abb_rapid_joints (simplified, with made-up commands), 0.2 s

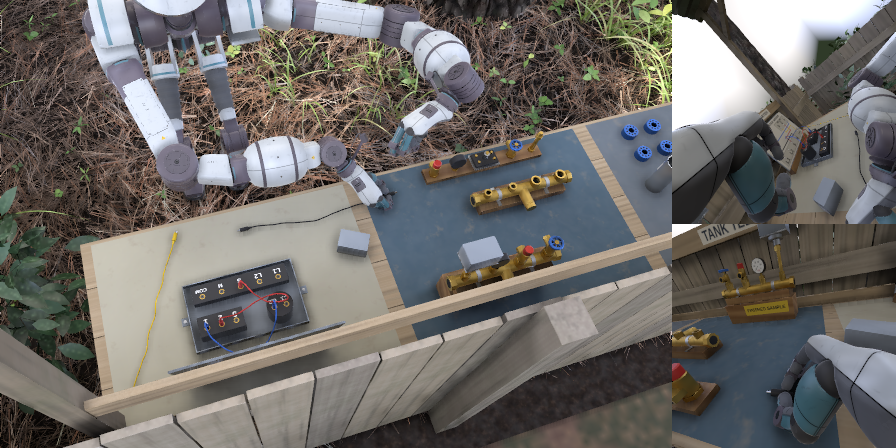R joints 112 -9 -90 79 31 -57 118, 714 502 0, 0 67 -75, 100 -1 -1, 0, tips 25 42 133, 27 68 135, 9 55 79. L joints 100 74 -36 84 130 -74 -58, 744 487 292, 32 -38 -87, -35 80 -49, 13, tips 24 -35 133, 26 -81 135, 8 -54 93. Torso joints 274. Base. Camera 1549 -33 1701, -41 18 -89, 29 96 6
T_ROB_R: MoveAbsJ [112.0,-9.1,-90.0,79.3,31.0,-56.8,117.7], v10, fine, tool0;
T_ROB_R: g_MoveTo 0.0;
T_ROB_R: Set_thumb [24.9,42.4,133.2];
T_ROB_R: Set_index [27.4,67.8,135.4];
T_ROB_R: Set_middle [8.8,54.7,79.3];
T_ROB_L: MoveAbsJ [99.6,73.5,-35.8,83.5,130.3,-73.6,-57.9], v10, fine, tool0;
T_ROB_L: g_MoveTo 12.6;
T_ROB_L: Set_thumb [23.9,-34.8,133.2];
T_ROB_L: Set_index [26.0,-81.2,134.8];
T_ROB_L: Set_middle [8.2,-54.4,92.6];
Set_torso [274.1];
Set_base [0.0,0.0,0.0];

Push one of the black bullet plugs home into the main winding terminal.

T_ROB_R: MoveAbsJ [113.3,-8.6,-89.9,80.3,32.1,-57.1,115.6], v50, fine, tool0;
T_ROB_R: g_MoveTo 0.5;
T_ROB_R: Set_thumb [24.8,51.8,129.2];
T_ROB_R: Set_index [28.6,59.6,130.8];
T_ROB_R: Set_middle [8.8,54.9,78.9];
T_ROB_L: g_MoveTo 12.9;
T_ROB_L: Set_thumb [24.5,-34.4,133.1];
T_ROB_L: Set_index [26.0,-81.1,134.8];
T_ROB_L: Set_middle [8.0,-54.4,92.4];
Set_base [0.0,0.1,0.0];
